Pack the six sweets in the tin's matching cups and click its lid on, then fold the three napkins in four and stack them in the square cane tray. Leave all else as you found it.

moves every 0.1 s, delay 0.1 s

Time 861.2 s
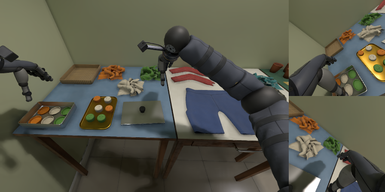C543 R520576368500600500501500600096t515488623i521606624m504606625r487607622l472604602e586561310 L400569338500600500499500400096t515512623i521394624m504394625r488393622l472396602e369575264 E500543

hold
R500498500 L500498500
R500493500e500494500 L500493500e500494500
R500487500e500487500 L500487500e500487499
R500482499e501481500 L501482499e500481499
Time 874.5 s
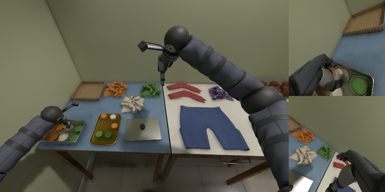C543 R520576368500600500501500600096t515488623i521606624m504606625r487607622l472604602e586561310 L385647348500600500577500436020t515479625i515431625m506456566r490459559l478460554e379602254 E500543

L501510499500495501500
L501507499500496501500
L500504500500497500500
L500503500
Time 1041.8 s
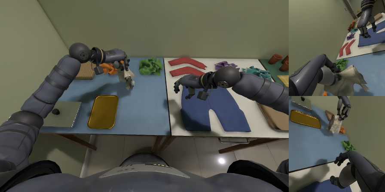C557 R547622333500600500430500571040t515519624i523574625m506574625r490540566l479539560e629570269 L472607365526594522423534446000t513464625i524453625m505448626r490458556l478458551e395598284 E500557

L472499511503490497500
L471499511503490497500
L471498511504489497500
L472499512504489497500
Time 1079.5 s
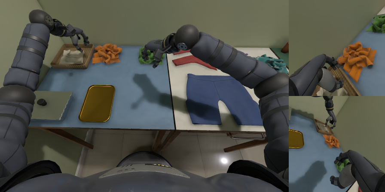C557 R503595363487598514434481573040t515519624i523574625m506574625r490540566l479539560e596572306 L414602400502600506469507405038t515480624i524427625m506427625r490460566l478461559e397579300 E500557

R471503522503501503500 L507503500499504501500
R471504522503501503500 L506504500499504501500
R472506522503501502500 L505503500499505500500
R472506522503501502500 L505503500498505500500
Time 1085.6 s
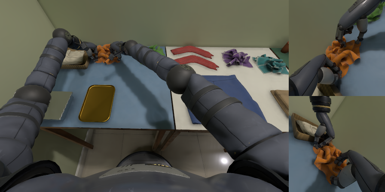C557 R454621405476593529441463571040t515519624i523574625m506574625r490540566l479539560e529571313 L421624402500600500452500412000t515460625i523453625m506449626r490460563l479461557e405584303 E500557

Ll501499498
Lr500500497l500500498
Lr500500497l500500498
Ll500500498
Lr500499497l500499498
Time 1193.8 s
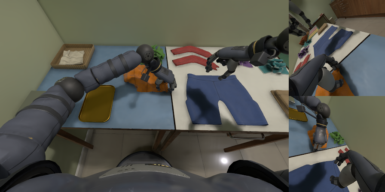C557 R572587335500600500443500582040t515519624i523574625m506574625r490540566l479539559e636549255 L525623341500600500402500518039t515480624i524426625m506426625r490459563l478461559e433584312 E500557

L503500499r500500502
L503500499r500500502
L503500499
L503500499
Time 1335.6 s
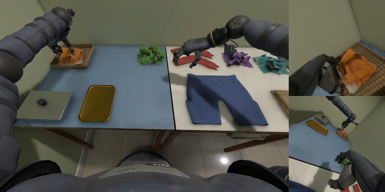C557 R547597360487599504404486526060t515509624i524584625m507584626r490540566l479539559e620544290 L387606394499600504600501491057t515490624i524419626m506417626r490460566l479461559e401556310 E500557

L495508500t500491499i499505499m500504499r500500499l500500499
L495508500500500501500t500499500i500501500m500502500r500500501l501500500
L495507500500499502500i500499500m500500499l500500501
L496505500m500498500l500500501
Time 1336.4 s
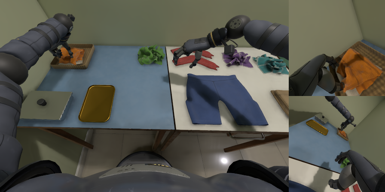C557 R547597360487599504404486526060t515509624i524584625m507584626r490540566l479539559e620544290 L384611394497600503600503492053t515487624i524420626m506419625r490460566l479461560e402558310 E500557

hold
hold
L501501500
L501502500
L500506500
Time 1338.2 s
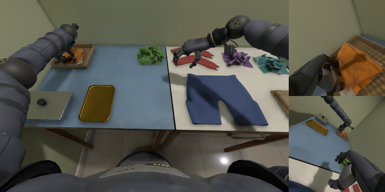C557 R547597360487599504404486526060t515509624i524584625m507584626r490540566l479539559e620544290 L384622394497600504600503493053t515487624i524419626m506419625r490460566l479461560e405563310 E500557

L500502500
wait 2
Lt500509500i500490500m500491501
L500502501t500520499i500480499m500480500
Lt500526498i500475498m500474499
L500501501t500524496i500480496m500477497
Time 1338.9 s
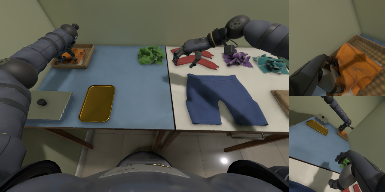C557 R547597360487599504404486526060t515509624i524584625m507584626r490540566l479539559e620544290 L384622395497600503600503493087t515503624i524401625m506402626r490460566l479461560e405563311 E500557

Lt500516495i500487496m500485497
L500501501t500507497i500499500m500496499
L500500502t500491503i500502501m500505502r500500499l500500499
Lt500481506i500506502m500511503r500500497l500500498
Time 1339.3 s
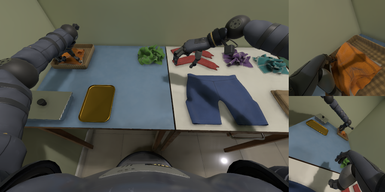C557 R547597360487599504404486526060t515509624i524584625m507584626r490540566l479539559e620544290 L384623395497600503600503492096t515516621i523393624m506390624r490460566l479461560e406563311 E500557

Lt500478505i500508502m500512502l501500497
L499500501t500482503i500507502m500509501r500500497
Lr500500497l501499497
L500502501t500496500
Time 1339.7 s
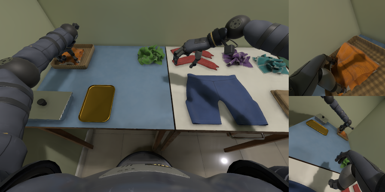C557 R547597360487599504404486526060t515509624i524584625m507584626r490540566l479539559e620544290 L384622396497600504600503492080t515496626i523401626m506402626r490460563l479461557e407563312 E500557

L500502501t500501499i501500500r500500497l500500498
Lt501503499i500499500m500499500l500500498
L499501501r499499498l500499499
L500501501r499499500l500499500
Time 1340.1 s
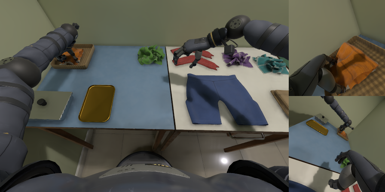C557 R547597360487599504404486526060t515509624i524584625m507584626r490540566l479539559e620544290 L384622396497600503600503493082t514498625i523400626m506401626r490460560l479460554e408563312 E500557

Lt501502500r500499502l500500502
Lr500500503
Ll500501502
L500499500t500502500r500500502l500501502
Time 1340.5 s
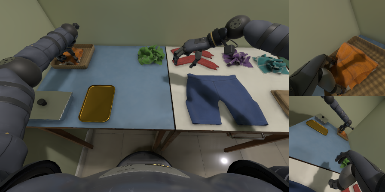C557 R547597360487599504404486526060t515509624i524584625m507584626r490540566l479539559e620544290 L384622396497600503600503493084t515499625i523400626m506401626r490459562l478460556e408563312 E500557

L500496500r500500502
L500491500i500499499
L500485500l501500501
L500481499r500500501e494489499
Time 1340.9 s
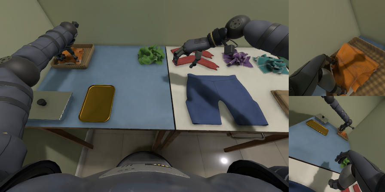C557 R547597360487599504404486526060t515509624i524584625m507584626r490540566l479539559e620544289 L384618396497600503600503493085t515501625i523402627m506401626r490459564l478461558e407561312 E500557

L501480498t500507500i501496499m500498500r500500502l500500502e492486497
L501480496e491489498
L502480496i501496499l500500501
L503480495
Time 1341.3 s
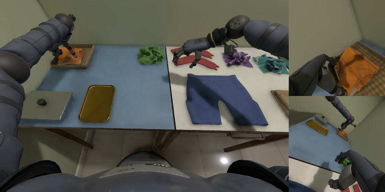C557 R547597360487599504404486526060t515509624i524584625m507584626r490540566l479539559e620544290 L384609395497600504600503492093t515507624i524399626m506399626r490459566l478461560e403556310 E500557

L503481495
L503483496
L502487497
L502492497
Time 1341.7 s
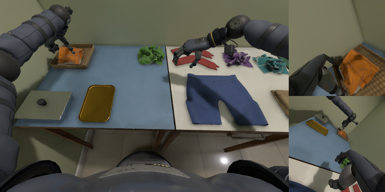C557 R547597360487599504404486526060t515509624i524584625m507584626r490540566l479539559e620544290 L386602393497600504600503492094t515508624i524398626m506399626r490459566l479461560e400553309 E500557

L501495498
hold
hold
hold
L500500500500502500500
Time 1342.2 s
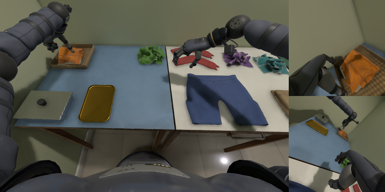C557 R547597360487599504404486526060t515509624i524584625m507584626r490540566l479539559e620544290 L386601392497600503600503493094t515508624i524398626m506399626r490459566l479461560e399553309 E500557

L500500500500504501500
L499500500500508501500
L499500500500512501500
L499500500500514501500
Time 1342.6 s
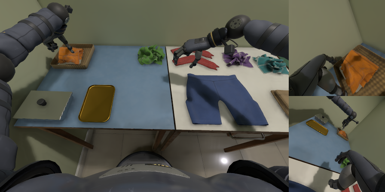C557 R547597360487599504404486526060t515509624i524584625m507584626r490540566l479539559e620544289 L386601393496600504598504483094t515508624i524398626m506399626r490459566l479461560e396553306 E500557

L500500501500516502500
L500500501500516502500
L500500500500516502500e485496487
L499500500500517501500
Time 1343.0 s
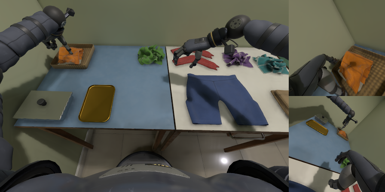C557 R547597360487599504404486526060t515509624i524584625m507584626r490540566l479539559e620544290 L386601393494600505591507460094t515508624i524398626m506399626r490459566l479461560e389553301 E500557

L499499500500517501500
L499500500501516502500
L499500501501516502500
L500500501500517501500
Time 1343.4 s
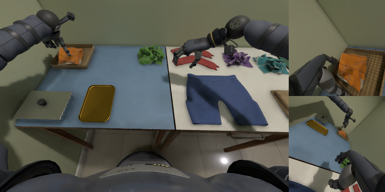C557 R547597360487599504404486526060t515509624i524584625m507584626r490540566l479539559e620544290 L385601393493600507578510438094t515508624i524398626m506399626r490459566l479461560e384553296 E500557

L500501500501517501500
L499501500502516501500
L499500500502516501500
L500500501503516501500
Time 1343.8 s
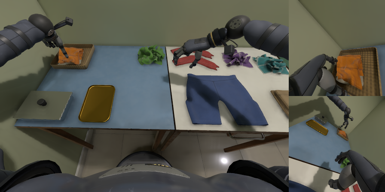C557 R547597360487599504404486526060t515509624i524584625m507584626r490540566l479539559e620544290 L385601394493599511557513419094t515508624i524398626m506399626r490459566l479461560e379554291 E500557

L500501501503517501500
L499501500502517501500
L499501501502516501500
L499501501503516500500e493498490
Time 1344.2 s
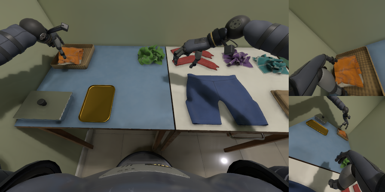C557 R547597360487599504404486526060t515509624i524584625m507584626r490540566l479539559e620544290 L385602394494599515537516408094t515508624i524398626m506399626r490459566l479461560e375554286 E500557

L499501501503516500500
L499500500502513501500
L500501500501510501500
L499501500501507500500
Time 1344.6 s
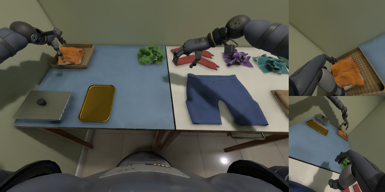C557 R547597360487599504404486526060t515509624i524584625m507584626r490540566l479539559e620544290 L385602395497598519516520403094t515508624i524398626m506399626r490459566l479461560e373554283 E500557

L499500500501505500500
hold
hold
hold
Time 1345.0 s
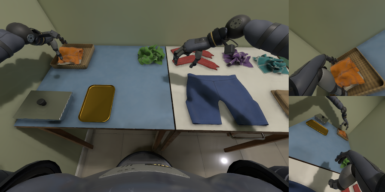C557 R547597360487599504404486526060t515509624i524584625m507584626r490540566l479539559e620544290 L385602395498598521510521403094t515508624i524398626m506399626r490459566l479461560e373554282 E500557

Lt505497501i500499499m500499499
Lt532478501i500488495m500490499r500501507l500500501
Lt555449489i502469482m499477497r498493532l499500516
Lt554424469i503461475m499461487r494453553l493478540
Lt520415454i502468476m498464483r491408534l482435537
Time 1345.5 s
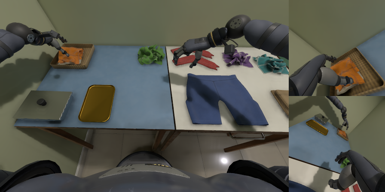C557 R547597360487599504404486526060t515509624i524584625m507584626r490540566l479539559e620544290 L385602395498598521510521403074t569464615i525374614m506375622r488453599l478460578e373554282 E500557

Lt488433459i501481482r491409504l482419510
Li500493492m499489491r499443483l484439487
Lt485486492i501496495m500492492l496478487
Lt492496499r502490491l500492492
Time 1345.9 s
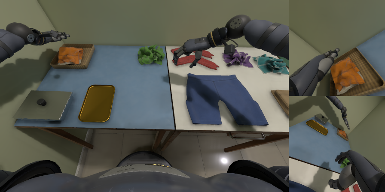C557 R547597360487599504404486526060t515509624i524584625m507584626r490540566l479539559e620544290 L385602395498598521510521403028t559398575i526359600m504350606r482362604l459381589e373554282 E500557

L500501500r501493493
L500504501500499500500t498499500
L499508502499498500500
L497513503499497500500i500499498r500499499
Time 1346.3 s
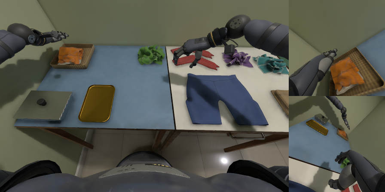C557 R547597360487599504404486526060t515509624i524584625m507584626r490540566l479539559e620544290 L384604395498598520511520403029t555397575i527358599m505347602r483355598l460377585e374555283 E500557

L496518504499497500500t500500499r499500500
L496521505499496500500i500498497r500501500
L497520505499496500500t500500499r500501500
L497517504499496500500i500497497
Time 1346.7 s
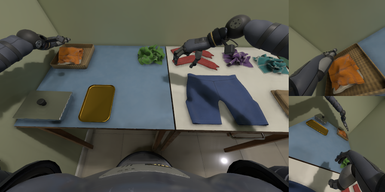C557 R547597360487599504404486526060t515509624i524584625m507584626r490540566l479539559e620544289 L383612397497598518517518403028t555396574i527359600m505347602r482356598l460377585e376558286 E500557

L498512503499497500500
L498507501i500497497
L499503501500499500500i500498497
hold
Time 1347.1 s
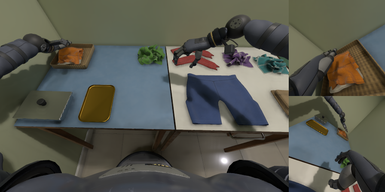C557 R547597360487599504404486526060t515509624i524584625m507584626r490540566l479539559e620544290 L382616398497598517520517404030t555396574i527356597m505347602r482355597l460377585e377559288 E500557

L500500500
Li500499498
Li500499498
L500501500i500498497
L500502500i500498497
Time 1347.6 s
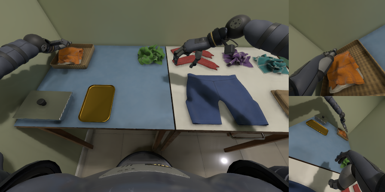C557 R547597360487599504404486526060t515509624i524584625m507584626r490540566l479539559e620544290 L382616398496598517520518404029t555396574i526359600m505347602r482355597l460377585e377559288 E500557

L501505501
L500509502
L500512502
L499514503
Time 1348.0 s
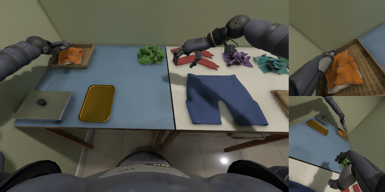C557 R547597360487599504404486526060t515509624i524584625m507584626r490540566l479539559e620544289 L382620399496598517520517404028t555396574i526359600m505347602r482355597l460377585e379561289 E500557

L500515504e506503507
L500515505
L500514505
L501515505
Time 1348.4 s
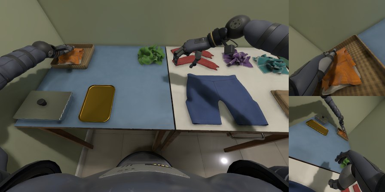C557 R547597360487599504404486526060t515509624i524584625m507584626r490540566l479539559e620544290 L382627401497598517520517404028t555396574i526359600m505347602r482355597l460377585e382563292 E500557

L500513504
L500511502
L500508500
L500505500
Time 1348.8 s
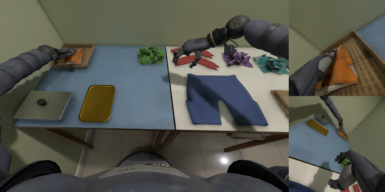C557 R547597360487599504404486526060t515509624i524584625m507584626r490540566l479539559e620544289 L382632402497598517520517404028t555396574i526359600m505347602r482355597l460377585e384566294 E500557

hold
L500501500
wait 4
Lm499500500
L500501500
L500503500
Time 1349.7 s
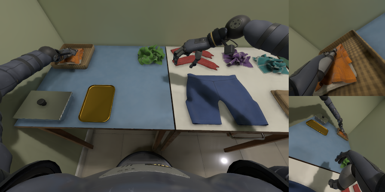C557 R547597360487599504404486526060t515509624i524584625m507584626r490540566l479539559e620544290 L382633402496598517520518404029t555396574i526359600m504346602r482355597l460377585e384566294 E500557

L500503500
L500503500
Li501497496m500501501
Li501497495
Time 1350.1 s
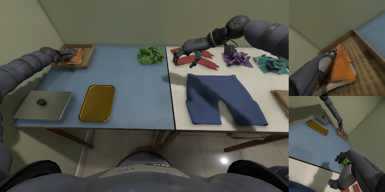C557 R547597360487599504404486526060t515509624i524584625m507584626r490540566l479539559e620544290 L382634402496598518520518404029t555396574i526358599m504346601r482355597l460377585e384567294 E500557

Li502497495
Li501496494
Li501496494m499501501
Li501497494
Li500498497
Li500499498
hold
L500498499i500499498
L500495499i500499498
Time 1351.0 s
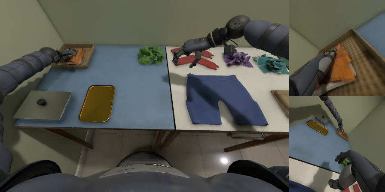C557 R547597360487599504404486526060t515509624i524584625m507584626r490540566l479539559e620544290 L382634402496598517520518404029t555396574i527358598m504347602r482355597l460377585e384567294 E500557

L500491500i500499498
L500486500i500498497m501499500
L502483500
L504483501
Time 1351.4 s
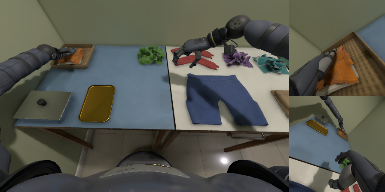C557 R547597360487599504404486526060t515509624i524584625m507584626r490540566l479539559e620544290 L382628402496598517520518404029t555396574i526359600m504346602r482355597l460377585e383565293 E500557

L510488501
L517493501
L519498502
L519500502
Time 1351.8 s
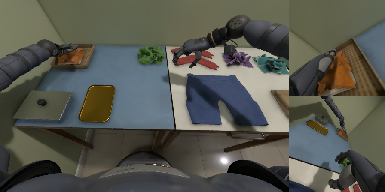C557 R547597360487599504404486526060t515509624i524584625m507584626r490540566l479539559e620544290 L388624403496598517520518404029t555396574i526359600m505346602r482355597l460377585e383564293 E500557

L519502501e504498505
L516505501
L510511501
L504517501
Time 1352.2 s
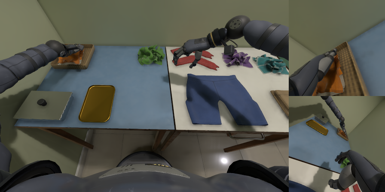C557 R547597360487599504404486526060t515509624i524584625m507584626r490540566l479539559e620544290 L395627403496598517520518404029t555396574i526359600m505346602r482355597l460377585e385564295 E500557

L501516501
L500513500
L500509499
L500505500
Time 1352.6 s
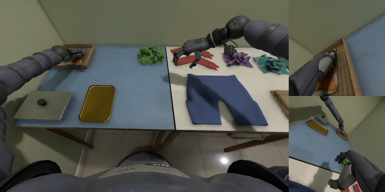C557 R547597360487599504404486526060t515509624i524584625m507584626r490540566l479539559e620544290 L395633403496598517520518404029t555396574i526358600m505346602r482355597l460377585e387567296 E500557

hold
hold
hold
L500498499i501497496
L500494499i501497495
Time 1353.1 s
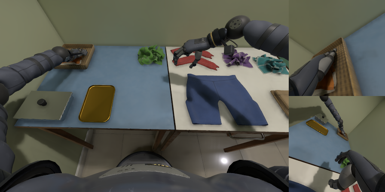C557 R547597360487599504404486526060t515509624i524584625m507584626r490540566l479539559e620544290 L395633404496598517520518404029t555396574i526358600m505346602r482355597l460377585e387567296 E500557

L499487499i500497496
L499482499i500498497
L499479496
L497478492499500500500
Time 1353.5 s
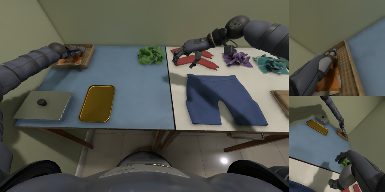C557 R547597360487599504404486526060t515509624i524584625m507584626r490540566l479539559e620544290 L395626403496598517520518404029t555396574i526358600m505346602r482355597l460377585e384564294 E500557

L495481488495501499500
L493485485491502498500
L493487483490502498500
L492488481491501498500
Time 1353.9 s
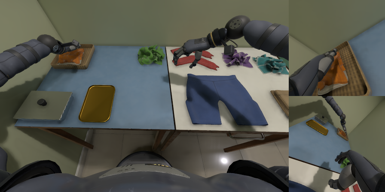C557 R547597360487599504404486526060t515509624i524584625m507584626r490540566l479539559e620544290 L392619396499600507518507402029t555396574i526359600m505346602r482355597l460377585e380560291 E500557

L492487480491502498500e491488491
L492487480491502499500e493489494
L492487481491501499500e494491493
L492488480491501498500e494491494
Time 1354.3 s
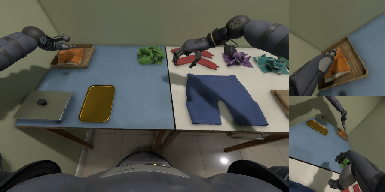C557 R547597360487599504404486526060t515509624i524584625m507584626r490540566l479539559e620544290 L389614387501600493516493402029t555396574i526359600m505346602r482355597l460377585e377555287 E500557

L491488480491502498500
L492487481491502499500
L494489484492501499500
L495491488494501499500
